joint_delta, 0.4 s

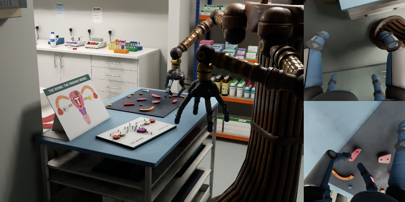R joints 100 101 -123 128 79 -57 66, 359 -555 74, 0 1 -100, 79 -62 0, 34, tips 0 -27 179, 146 0 158, 0 26 179, -146 0 157. L joints 86 77 -83 130 84 -103 132, 478 430 235, 0 0 -100, -2 -100 0, 195, tips 0 110 179, 110 0 179, 0 -110 179, -110 0 179. Torso joints 402. Base. Camera 964 1904 774, -17 -94 -29, -98 17 1

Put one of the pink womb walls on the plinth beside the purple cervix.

R503496491493489502496501t500500500i500500500m500500500r500500500 L500500499500499500500500 B500500500
